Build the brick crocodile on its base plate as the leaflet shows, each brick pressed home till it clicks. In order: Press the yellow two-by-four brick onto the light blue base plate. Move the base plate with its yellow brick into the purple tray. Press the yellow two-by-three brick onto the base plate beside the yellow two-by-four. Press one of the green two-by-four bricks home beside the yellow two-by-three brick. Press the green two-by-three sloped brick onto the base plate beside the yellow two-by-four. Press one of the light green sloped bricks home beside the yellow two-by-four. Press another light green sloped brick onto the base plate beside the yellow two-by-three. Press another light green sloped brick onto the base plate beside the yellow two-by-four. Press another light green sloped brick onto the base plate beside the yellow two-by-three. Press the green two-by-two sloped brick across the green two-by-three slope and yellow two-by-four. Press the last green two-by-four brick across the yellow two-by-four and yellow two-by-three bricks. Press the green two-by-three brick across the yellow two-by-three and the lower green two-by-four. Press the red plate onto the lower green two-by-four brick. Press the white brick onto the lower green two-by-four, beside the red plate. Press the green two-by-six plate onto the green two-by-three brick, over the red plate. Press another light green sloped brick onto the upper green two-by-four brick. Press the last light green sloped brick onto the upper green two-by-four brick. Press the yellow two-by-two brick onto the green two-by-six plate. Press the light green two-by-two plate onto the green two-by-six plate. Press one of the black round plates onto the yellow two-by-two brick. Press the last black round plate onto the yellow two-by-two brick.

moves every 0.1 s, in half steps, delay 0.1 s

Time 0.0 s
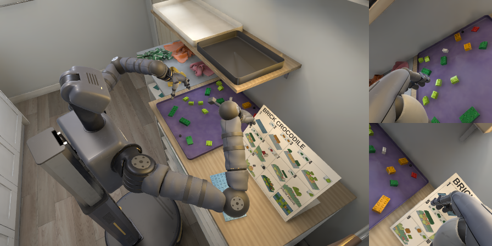C548 R547686406500600500574500567096t515488623i521606624m504606625r487607622l472604602e528674317 L481683470500600500426500433096t515512623i521394624m504394625r487393622l472396602e400656500

hold
R490504504 L494504503
R474512508500498500500 L483510505500502500500
R453524515500496500500 L469520511500506500500
R435534522500496500500 L459526515500508500500
R425540526500494500500 L453530518500510500500
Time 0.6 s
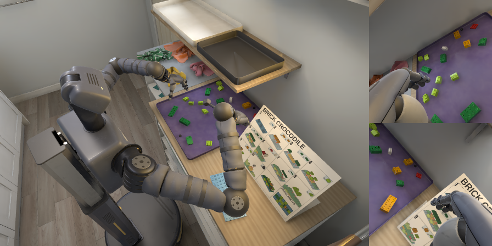C548 R538691408500600500573500569096t515488623i521606624m504606625r487607622l472604602e528677318 L476687472500600500423500436096t515512623i521394624m504394625r487393622l472396602e393659502

R422540526500494500500 L452532519500510500500
R423542525500494500500 L453532518500510500500
R425540526500494500500 L452532517499510501500
R425540526499494501500 L452532517499510501500
R422540526499494501500 L453530518500508500500
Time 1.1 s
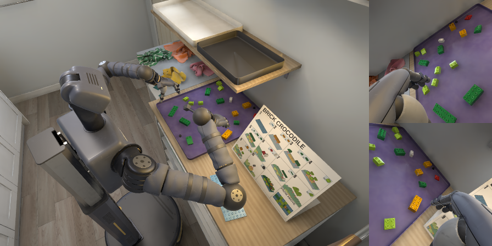C548 R520701415500600500569500572096t515488623i521606624m504606625r487607622l472604602e528682325 L464694476500600500418500442096t515512623i521394624m504394625r487393622l472396602e378663504

R422540526500494500500 L453532518500508500500
R423540525500494500500 L452532517500510500500
R423542525500494500500 L450532518500510500500
R425540526500494500500e494516557 L452530519500510500500
R435534522500496500500e498502549 L459528515500508500500
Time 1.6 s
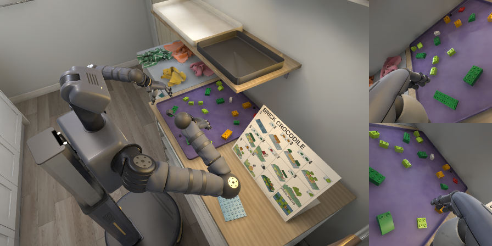C548 R499712422500600500565500576096t515488623i521606624m504606625r487607622l472604602e527690339 L451703481500600500414500450096t515512623i521394624m504394625r487393622l472396602e359667503

R449526516500496500500e501492538 L469522511500506500500
R470516510e501492524 L482512507
R489506503e501494510 L493504501
hold
hold
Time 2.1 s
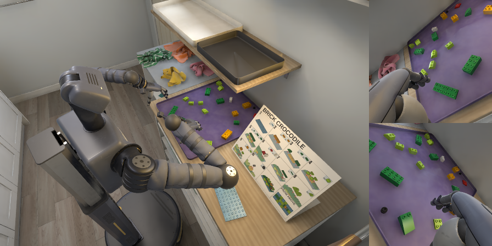C548 R489717425500600500563500577096t515488623i521606624m504606625r487607622l472604602e527689348 L445707483500600500412500453096t515512623i521394624m504394625r487393622l472396602e348667500

hold
Lm500502500
Li498500500m500519499r500511501l500502501
R500500500 Li496500500m500544485r500542494l502524507
Li495500500m501556462r502564467l506554496
Lm502542456r503552448l507562468
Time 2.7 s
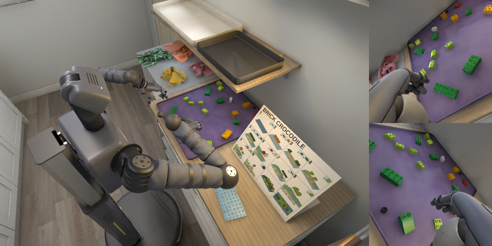C548 R489717425500600500563500577096t515488623i521606624m504606625r487607622l472604602e527689347 L445707483500600500412500453081t515512623i517394624m504438610r488436614l474422609e348667500

Li498500500m502519468r502524453l504539454
hold
Lm501501494r500500493l500499484
Lm500500495r500500498
R500496500 L500496500r500500498l501501497e500490500
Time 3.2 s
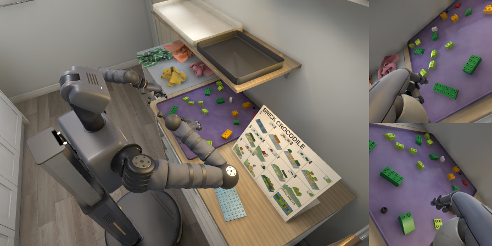C548 R489717425500600500563500577096t515488623i521606624m504606625r487607622l472604602e527689348 L445707483500600500412500453071t515512623i516395624m506457577r490460568l478461562e348667500

R500484500e500484497 L500484500l501500498e497478500
R500468500e500468497 L500466500e499464499
R500454500e501454499 L499454499e500454500
R500444500e501448501 L499446499e500450500
R500440500e503446503 L500440500e500450500
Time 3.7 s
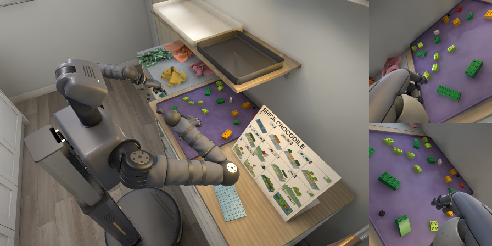C548 R489707425500600500563500577096t515488623i521606624m504606625r487607622l472604602e527680348 L445697483500600500412500453072t515512623i516394624m506456574r490460566l479461560e348657500

R500446500e501450501 L501446501e500452500
R500454500e501454499 L500454500e500454500
R500456500e501456499 L500456500e500454500
R500460500e500458497 L500460500e499456499
R500472500e497466494 L500472500e499462499
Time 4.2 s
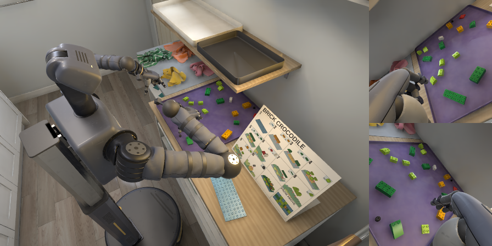C548 R489694425500600500563500577096t515488623i521606624m504606625r487607622l472604602e527667348 L445684483500600500412500453072t515512623i516394624m506456574r490460566l479461560e348645500

R499488499e499482496 L499488499
hold
R500500500
hold
hold
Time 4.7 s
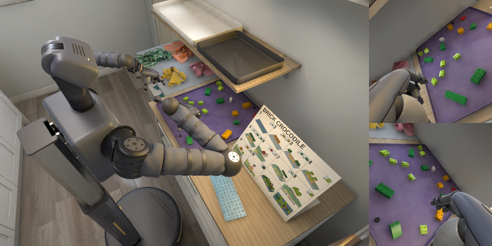C548 R489693425500600500563500577096t515488623i521606624m504606625r487607622l472604602e527665347 L445683483500600500412500453072t515512623i516394624m506456574r490460566l479461560e348642500

L500498500
Le500514500
Le501532499
Le510544496
Le507544496
Le510548493
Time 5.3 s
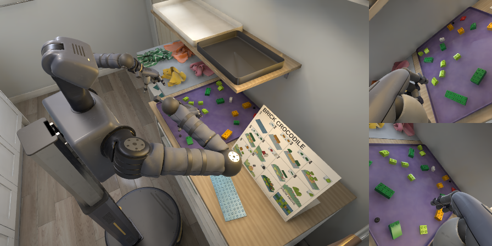C548 R489693425500600500563500577096t515488623i521606624m504606625r487607622l472604602e527665348 L445683483500600500412500453072t515512623i516394624m506456574r490460566l479461560e349650499

Le511554492
Le517558489
Le519560487
Le523564483
Le527568479
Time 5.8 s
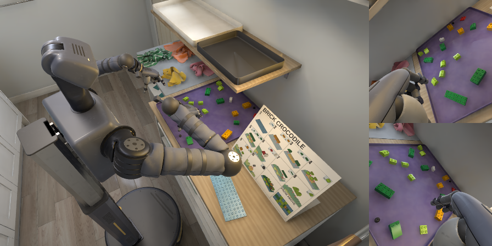C548 R489693425500600500563500577096t515488623i521606624m504606625r487607622l472604602e527665348 L445683483500600500412500453072t515512623i516394624m506456574r490460566l479461560e353666496

Le534572475
Le538572471
L501500499e544572465
Le550570459
Le556568457
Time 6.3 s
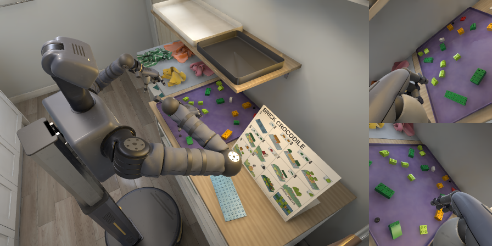C548 R489693425500600500563500577096t515488623i521606624m504606625r487607622l472604602e527665348 L445683483500600500412500453072t515512623i516394624m506456574r490460566l479461560e361681489

Le548556461
hold
hold
hold
hold
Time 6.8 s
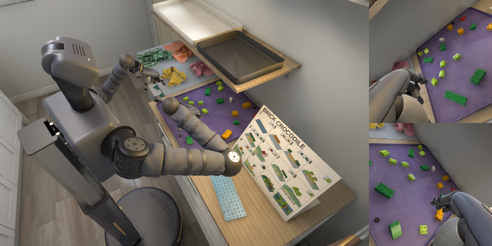C548 R489693425500600500563500577096t515488623i521606624m504606625r487607622l472604602e527665348 L445683483500600500412500453072t515512623i516394624m506456574r490460566l479461560e369692482

B500500504
B500500512
B500500523
L496500501 B500500532
B500500540
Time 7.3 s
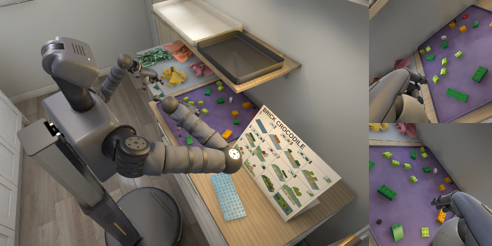C548 R488693428500600500561500579096t515488623i521606624m504606625r487607622l472604602e527665352 L442683484500600500413500450072t515512623i516394624m506456574r490460566l479461560e366692481

B500500547
R499500501 B500500554
B500500561
R499498501500498500500 L499500501 B500500567
B500500572
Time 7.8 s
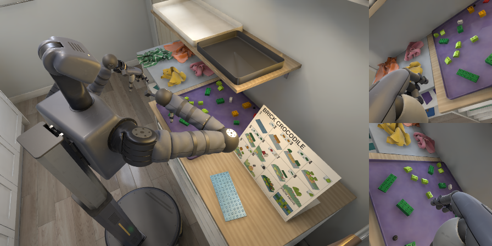C548 R473693445500600500543500590096t515488623i521606624m504606625r487607622l472604602e527665382 L416683490500600500426500433072t515512623i516394624m506456574r490460566l479461560e340692470

L497500500 B500500576
B500500580
B500500582
B500500583
B500500583
